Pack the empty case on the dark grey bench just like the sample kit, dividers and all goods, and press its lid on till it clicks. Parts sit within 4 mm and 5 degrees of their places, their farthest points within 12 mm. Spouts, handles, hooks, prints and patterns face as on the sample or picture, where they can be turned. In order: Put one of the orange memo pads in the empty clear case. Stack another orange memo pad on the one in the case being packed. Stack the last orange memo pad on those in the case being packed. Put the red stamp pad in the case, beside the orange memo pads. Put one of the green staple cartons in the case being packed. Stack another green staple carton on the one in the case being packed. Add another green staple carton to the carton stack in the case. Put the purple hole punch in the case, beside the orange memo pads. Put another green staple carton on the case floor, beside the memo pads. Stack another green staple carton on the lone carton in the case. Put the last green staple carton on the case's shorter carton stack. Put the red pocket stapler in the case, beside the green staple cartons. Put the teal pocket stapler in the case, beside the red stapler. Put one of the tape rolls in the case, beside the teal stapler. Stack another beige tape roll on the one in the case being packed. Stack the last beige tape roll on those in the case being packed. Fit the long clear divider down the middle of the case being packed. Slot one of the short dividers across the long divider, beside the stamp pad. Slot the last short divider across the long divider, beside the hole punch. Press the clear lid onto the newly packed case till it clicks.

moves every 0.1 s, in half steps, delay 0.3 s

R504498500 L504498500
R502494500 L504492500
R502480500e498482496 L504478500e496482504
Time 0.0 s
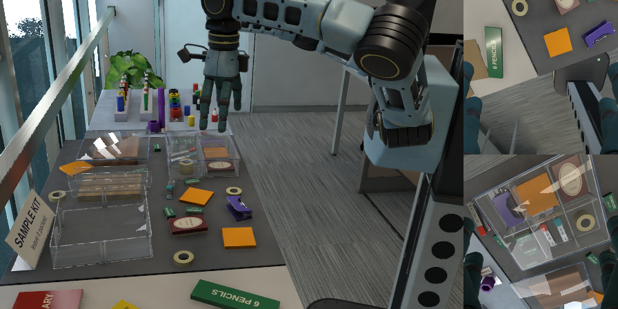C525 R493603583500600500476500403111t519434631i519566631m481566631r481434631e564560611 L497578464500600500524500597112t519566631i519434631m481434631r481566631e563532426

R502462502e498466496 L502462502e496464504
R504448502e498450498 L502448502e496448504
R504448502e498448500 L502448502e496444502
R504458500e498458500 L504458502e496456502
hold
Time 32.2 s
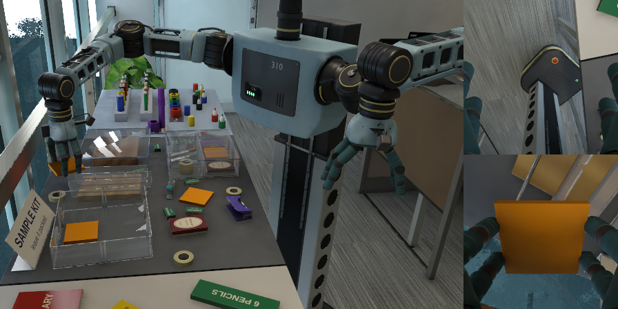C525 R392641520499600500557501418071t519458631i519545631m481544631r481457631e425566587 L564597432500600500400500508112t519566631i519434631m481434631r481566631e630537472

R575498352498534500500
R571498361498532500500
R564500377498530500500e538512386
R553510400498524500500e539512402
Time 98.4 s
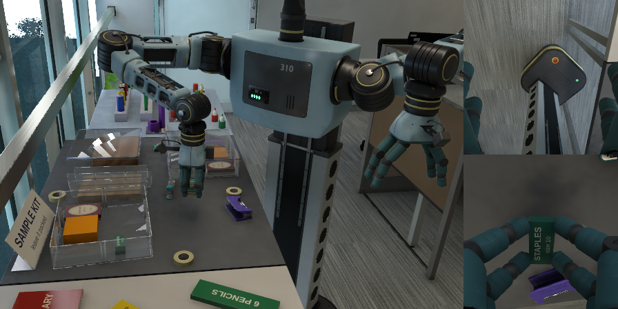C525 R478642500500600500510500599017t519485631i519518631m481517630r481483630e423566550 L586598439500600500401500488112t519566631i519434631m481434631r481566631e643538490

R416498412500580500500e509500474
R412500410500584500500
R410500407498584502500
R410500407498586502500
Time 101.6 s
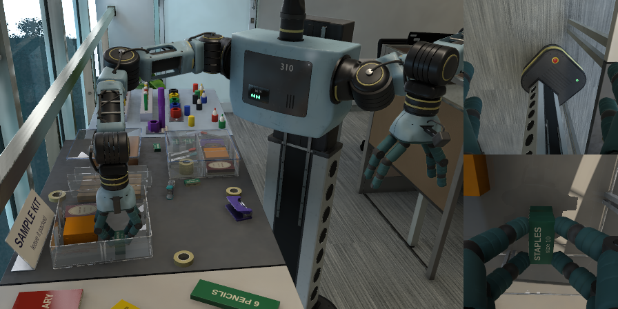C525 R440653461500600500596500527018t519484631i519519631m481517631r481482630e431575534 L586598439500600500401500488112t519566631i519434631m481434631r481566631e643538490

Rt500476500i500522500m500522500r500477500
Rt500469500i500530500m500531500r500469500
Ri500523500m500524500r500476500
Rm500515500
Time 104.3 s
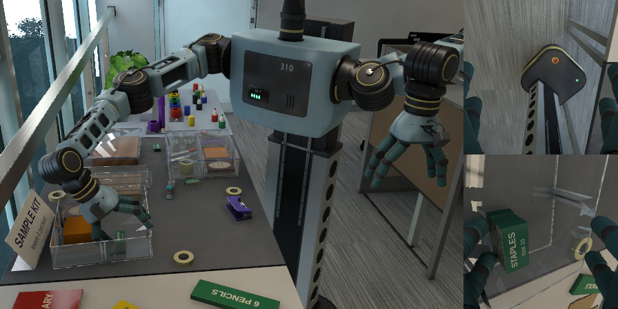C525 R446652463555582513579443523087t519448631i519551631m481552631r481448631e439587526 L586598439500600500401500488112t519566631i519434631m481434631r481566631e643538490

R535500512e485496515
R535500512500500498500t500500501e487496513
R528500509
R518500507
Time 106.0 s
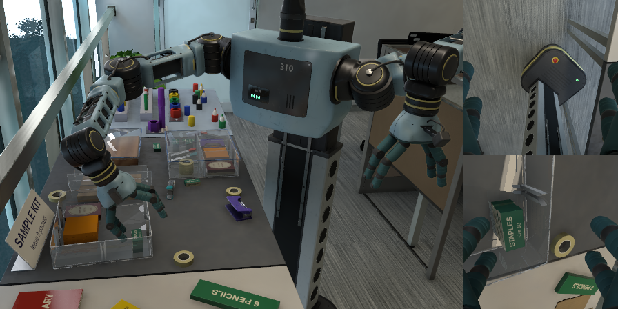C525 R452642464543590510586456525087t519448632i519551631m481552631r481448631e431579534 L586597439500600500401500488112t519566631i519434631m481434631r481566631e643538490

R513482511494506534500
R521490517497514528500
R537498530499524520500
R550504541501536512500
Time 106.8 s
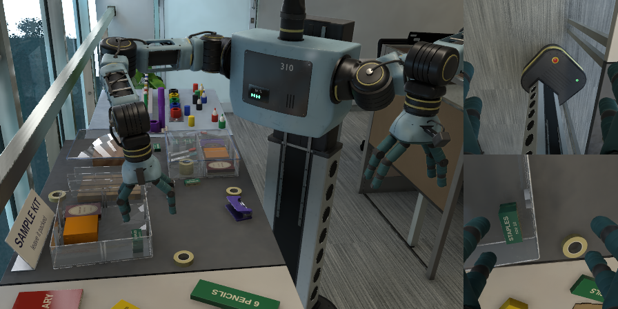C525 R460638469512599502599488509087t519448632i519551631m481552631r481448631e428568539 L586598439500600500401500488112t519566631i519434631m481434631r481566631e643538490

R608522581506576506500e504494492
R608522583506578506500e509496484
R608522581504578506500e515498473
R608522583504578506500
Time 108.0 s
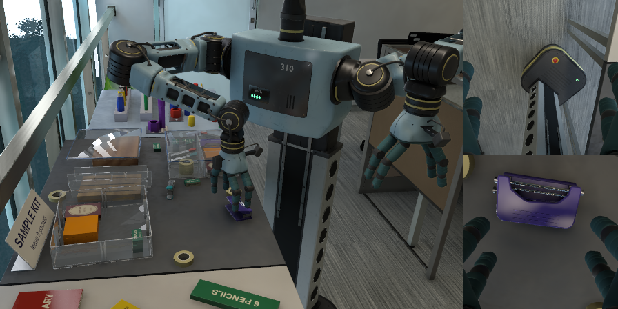C525 R507648503500600500547500412087t519448632i519551631m481552631r481448631e437570525 L586598439500600500401500488112t519566631i519434631m481434631r481566631e643538490

hold
hold
hold
R500512502i500501500m500501500r500499500
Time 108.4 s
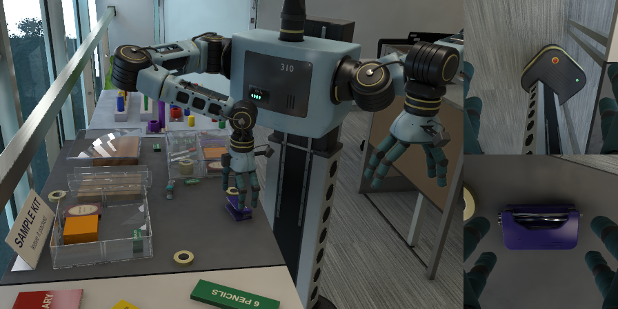C525 R510649506500600500539500408087t519448632i519551631m481552631r481448631e439571523 L586598439500600500401500488112t519566631i519434631m481434631r481566631e643538490

R500526502
R500546502500498500500e508518492
R500556502
R498554502
R500542502
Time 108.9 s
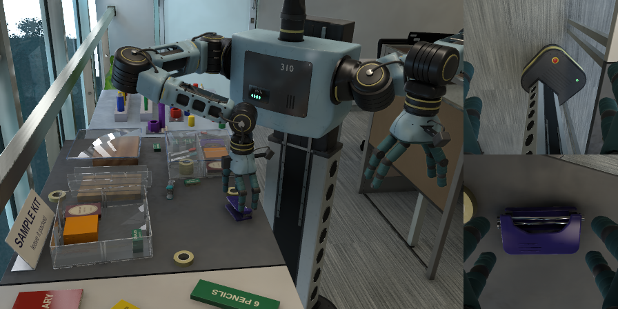C525 R510652506500600500539500408088t519448632i519552631m481552632r481447631e439573523 L586597439500600500401500488112t519566631i519434631m481434631r481566631e643538490

R498524502
hold
hold
Rt500499500
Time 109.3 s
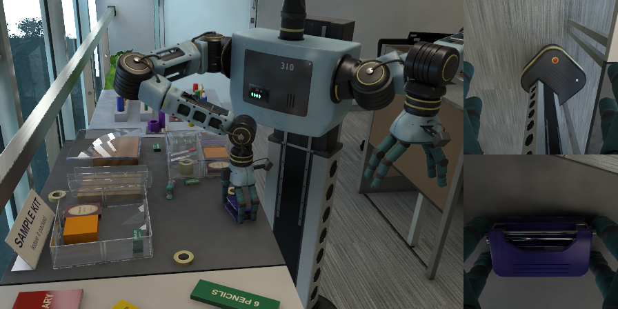C525 R510660506500600500540500408088t519448632i519552631m481552632r481447631e441576522 L586598439500600500401500488112t519566631i519434631m481434631r481566631e643537490

Rt500499499
hold
Rt500503500i500495500m500496500r500505500
Rt500505500
Rt500505500
Rt500505500i500495500m500496500r500505500
Rt500505500i500495500m500496500r500505500
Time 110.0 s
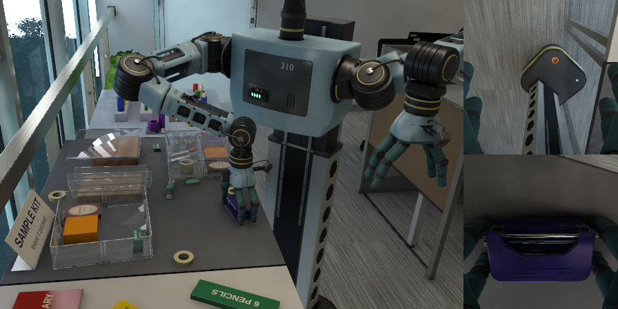C525 R510660506500600500540500408085t519449631i519550631m481552631r481449631e441577522 L586598439500600500401500488112t519566631i519434631m481434631r481566631e643537490

Rt500501500i500500499m500496500r500505500
Ri500501500m500495500r500501500
Rt500503500i500495500m500496500r500505500
Rt500508501i500486501m500489501r500511501
Rt500513500i500480500m500483500r500519500
Rt500513500i500480500m500481500r500519500
R500490502m500482500
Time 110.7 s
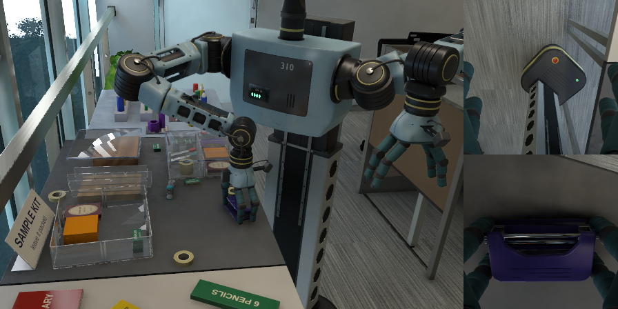C525 R510660506500600500540500408077t519453631i519547631m481547631r481453631e441577522 L586598439500600500401500488112t519566631i519434631m481434631r481566631e643537490

R500478502
R500454502
R500432502
R496416500500498500500
R488414495500494500500
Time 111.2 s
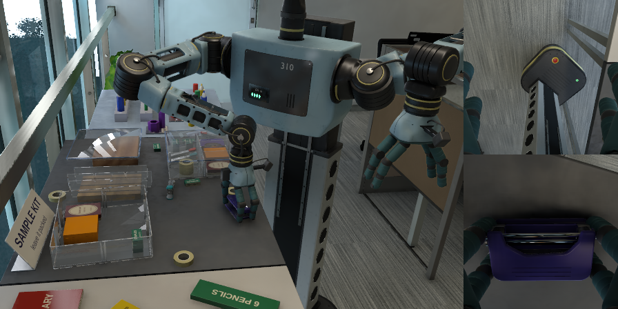C525 R510657506500600500540500408076t519454631i519547631m481547631r481454631e440575522 L586598439500600500401500488112t519566631i519434631m481434631r481566631e643537490

R471428487500486500500
R451448476500478500500
R428470462500468500500
R410486452500460500500
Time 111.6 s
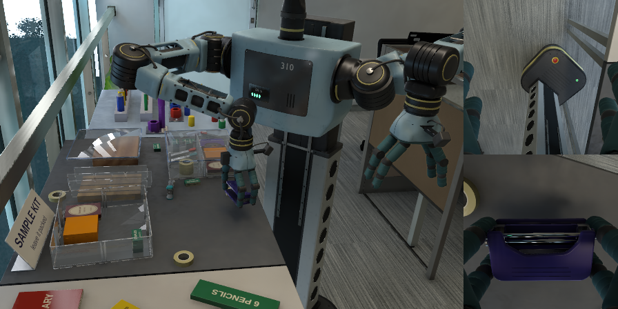C525 R508644505500600500542500409076t519454631i519547631m481547631r481454631e437568525 L586598439500600500401500488112t519566631i519434631m481434631r481566631e643537490

R395494443500452502500e463484556
R383498436500446502500e465488556
R375498432500442502500e469490553
R371498432500440500500e476498545
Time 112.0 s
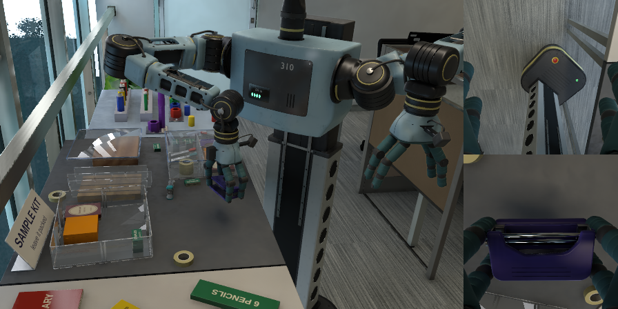C525 R496641498501600500559500419076t519454631i519547631m481547631r481454631e431565534 L586598439500600500401500488112t519566631i519434631m481434631r481566631e643537490

R369500431498440502500e482500535
R369500429498440502500e487506525
R369500429498440502500e493504514
R369498429498440502500
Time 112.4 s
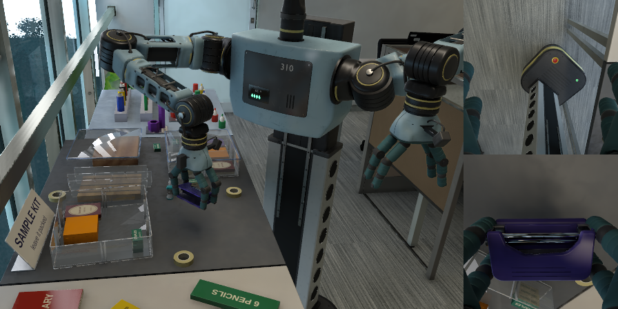C525 R476641487501600501582500442076t519454631i519547631m481547631r481454631e427565541 L586597439500600500401500488112t519566631i519434631m481434631r481566631e643538490

R369498429498440502500
R369498429498440502500
R371500430500440502500
R373500432500440502500
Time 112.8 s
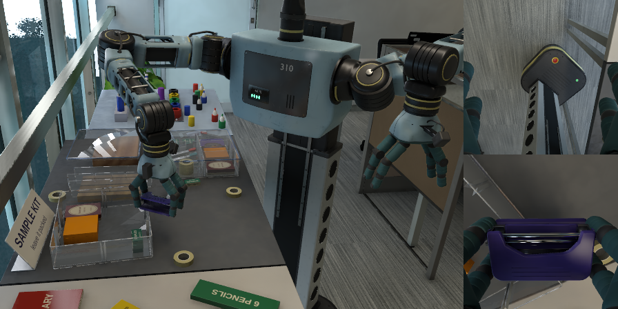C525 R455641475501600500596499471076t519454631i519547631m481547631r481454631e426566543 L586598439500600500401500488112t519566631i519434631m481434631r481566631e643538490

R383500436498446502500e522516457
R397500445498452502500e524516455
R418510456498460502500e526518457
R438522467498470502500e526520459
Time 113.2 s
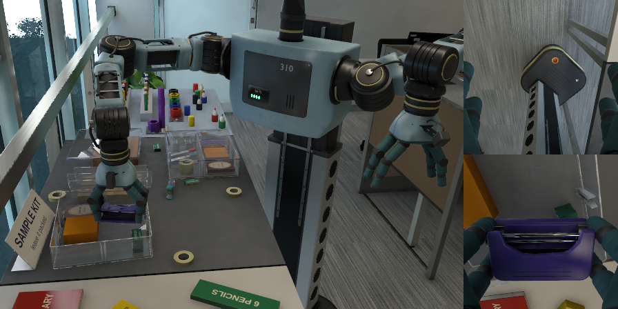C525 R435641464501600501600499503076t519454631i519547631m481547631r481454631e428569538 L586597439500600500401500488112t519566631i519434631m481434631r481566631e643538490

R461532478498480502500e522522469
R479534487e515524481
R492526496e509518488
R498514500
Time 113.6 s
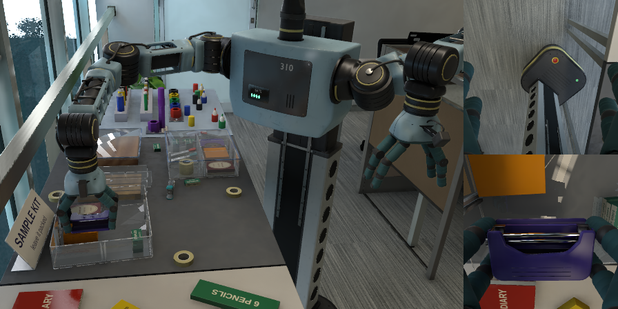C525 R424643458501600500598499521076t519454631i519547631m481547631r481454631e432572532 L586597439500600500401500488112t519566631i519434631m481434631r481566631e643537490

hold
hold
hold
R500512502
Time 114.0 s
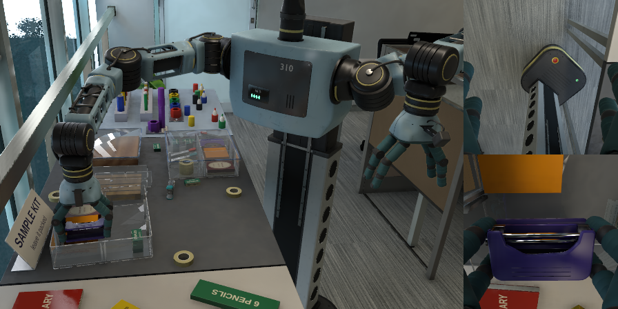C525 R423647457500600500597500523076t519454631i519547631m481547631r481454631e433574531 L586597439500600500401500488112t519566631i519434631m481434631r481566631e643538490

R502528502
R502548502500498502500
R502560502
R502554502
R502542502
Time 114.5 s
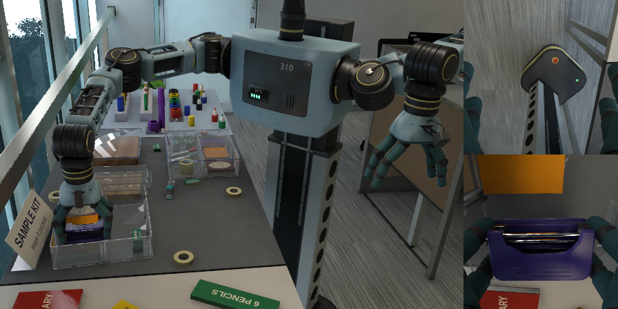C525 R423649457500600500597500523076t519454631i519547631m481547631r481454631e433576531 L586598439500600500401500488112t519566631i519434631m481434631r481566631e643538490

R500524504
hold
hold
hold
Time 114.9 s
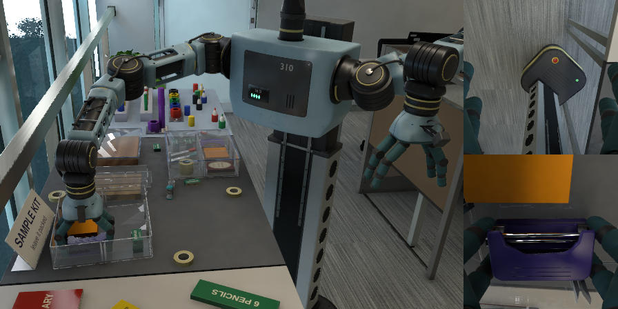C525 R423658457499600500597500524076t519454631i519547631m481547631r481454631e435580529 L586598439500600500401500488112t519566631i519434631m481434631r481566631e643538490

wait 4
R502496502
hold
hold
hold
Rt500509500i500485500m500487500r500513500
Rt500503500i500495500m500496500r500505500
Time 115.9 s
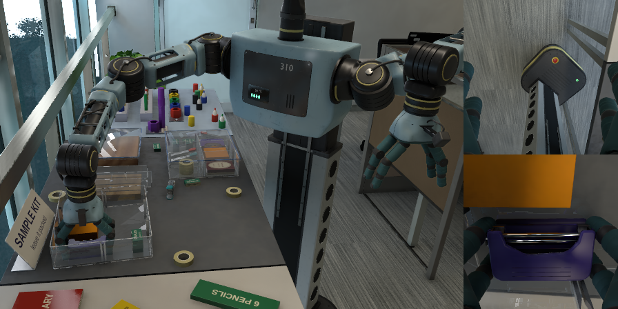C525 R423658457499600500597501524076t519454631i519547631m481547631r481454631e435580529 L586598439500600500401500488112t519566631i519434631m481434631r481566631e643538490

Rt500499500i500501500m500501500r500499500
Rt500497500i500503500m500503500r500497500
Rt500496500i500503500m500503500r500496500
R500500504t500497500r500497500
Rt500498500m500501500
hold
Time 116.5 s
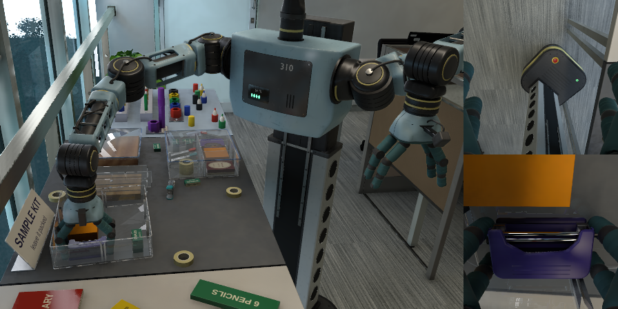C525 R423658457499600500597501524082t519451631i519550631m481550631r481451631e435580529 L586598439500600500401500488112t519566631i519434631m481434631r481566631e643538490

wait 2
R502496502498500502500t500497500i500503500m500503500r500496500
R502494502498500508500
R504490504495500518500r500497500
R504486504493500528500
R506484504490500536500e490462507
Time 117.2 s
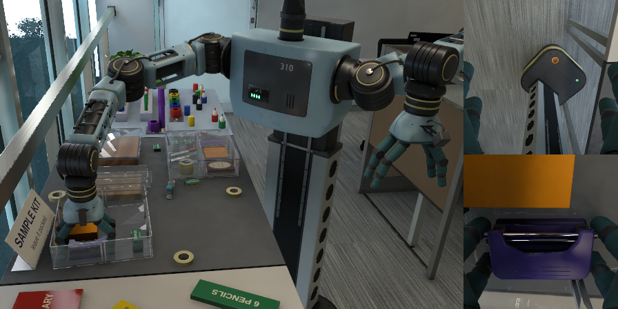C525 R423658457498600499597502524088t519448631i519552631m481552631r481448631e434580530 L586598439500600500401500488112t519566631i519434631m481434631r481566631e643538490

R508482504490500540500e494460504
R508482504488500541500e496464502
R510482504488500543500
R510484504490500542500
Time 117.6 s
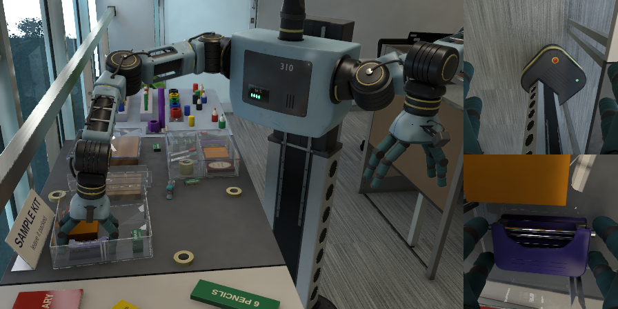C525 R423656457481598495595519524090t519447631i519553631m481553631r481447631e432575531 L586597439500600500401500488112t519566631i519434631m481434631r481566631e643537490

R508484504490500538500
R504488504493500530500
R500492502495500520500
R494496500497500512500
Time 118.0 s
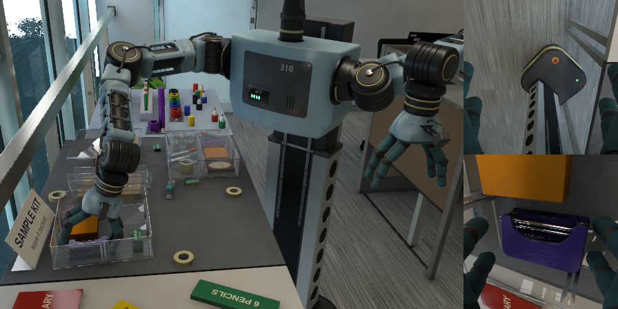C525 R424653457459591490588542522090t519447631i519553631m481553631r481447631e433570531 L586597439500600500401500488112t519566631i519434631m481434631r481566631e643538490

R486498499
R478498499
R476500499
R482500499
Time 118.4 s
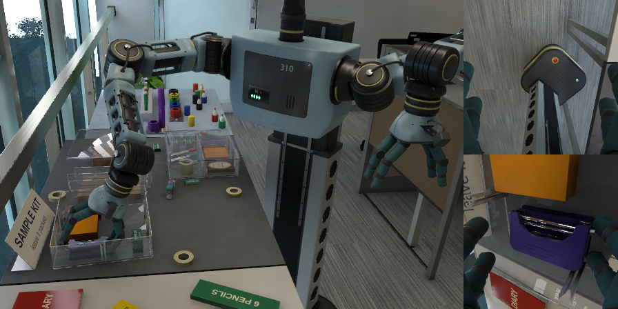C525 R424652457451587488584550521090t519447631i519553631m481553631r481447631e433570530 L586598439500600500401500488112t519566631i519434631m481434631r481566631e643538490

hold
hold
hold
hold
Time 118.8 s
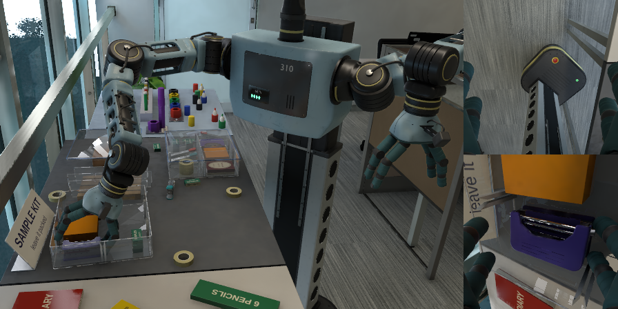C525 R421652457451587488584550521090t519447631i519553631m481554631r481447631e433570530 L586598439500600500401500488112t519566631i519434631m481434631r481566631e643538490

hold
hold
R498502502
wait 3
R504496504500500500500
R508488504500500498500
R512468505502500494500
R512448505503500488500
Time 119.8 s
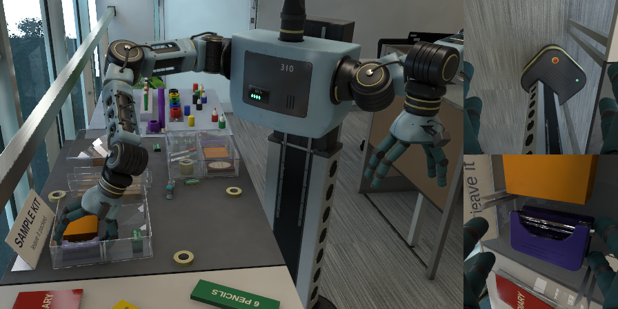C525 R421652457452587488584550521090t519447631i519553631m481553631r481447631e433570530 L586598439500600500401500488112t519566631i519434631m481434631r481566631e643538490

R510424504505500478500
R506406504507500470500e487462525
R500386502508500464500e489456525
R498374502510500462500e495456516
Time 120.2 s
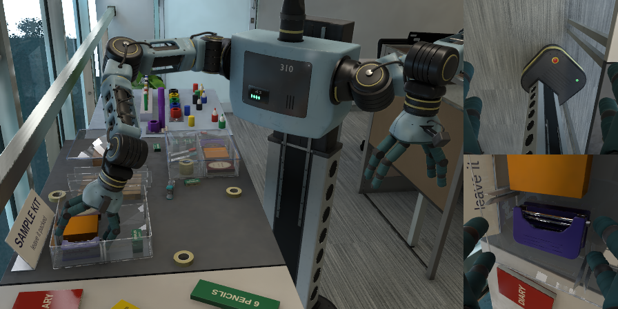C525 R422646457456589489587545522090t519447631i519553631m481553631r481447631e432567532 L586598439500600500401500488112t519566631i519434631m481434631r481566631e643538490

R498374502510500462500e499462512
R498382502510500464500e504470506
R500408502507500472500e506478498
R500436502505500480500e506486496
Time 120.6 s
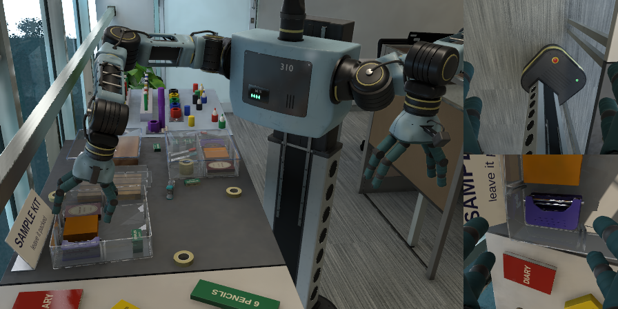C525 R423628457474596494594527523090t519447631i519553631m481553631r481447631e430560536 L586598439500600500401500488112t519566631i519434631m481434631r481566631e643538490

R500464502e506490494
hold
R500492502500500498500
hold
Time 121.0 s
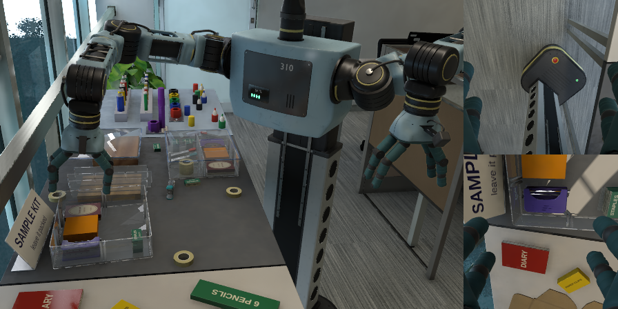C525 R423616457487599497596514524090t519447631i519553631m481553631r481447631e431557536 L586598439500600500401500488112t519566631i519434631m481434631r481566631e643538490

hold
hold
hold
B499499496
B497498488
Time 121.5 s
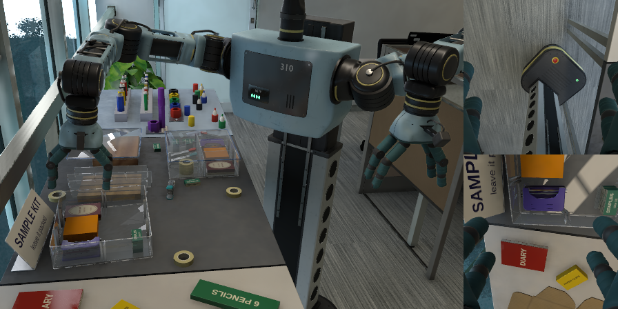C525 R423615457488599497596513524090t519447631i519553631m481553631r481447631e431557536 L586597439500600500401500488112t519566631i519434631m481434631r481566631e643538490

B494496479
B491495470
B488493462
B486492454
B484490447
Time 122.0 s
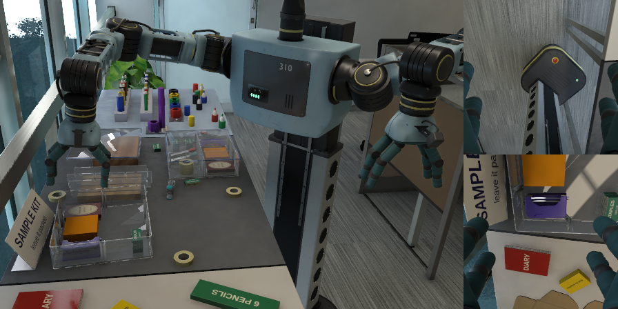C525 R419615464488599498597513520090t519447631i519553631m481553631r481447631e431557545 L582598439500600500400500493112t519566631i519434631m481434631r481566631e640538488

B482489440
B480488434
B478488429
B477487425
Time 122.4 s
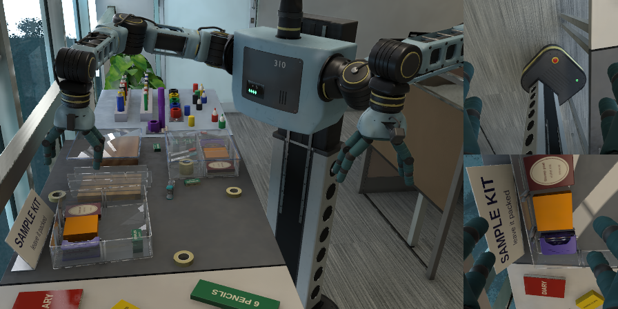C525 R409615490487599499599513506090t519447631i519553631m481553631r481447631e432557570 L566598443500600500400500507112t519566631i519434631m481434631r481566631e630538482

B476487421
B475486417
B474486415
B474485414
